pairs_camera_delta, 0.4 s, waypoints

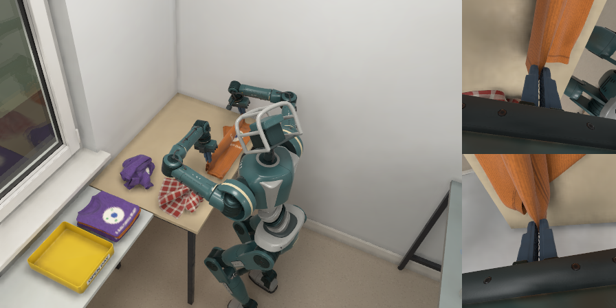R 70 -239 2457, 24 58 78, -89 -20 42, 4. L -115 28 2167, 13 77 63, 90 17 -39, 4. Base. Camera 1649, 7 -71 -70

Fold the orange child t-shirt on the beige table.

R: position x=-31 y=+10 z=+29 rotation rx=-0.3 ry=+1.4 rz=-0.6 grip=+2 | L: position x=-31 y=+10 z=+28 rotation rx=-0.5 ry=+1.1 rz=-1.1 grip=+2 | base forward=+0 left=+0 turn_left=+0.0
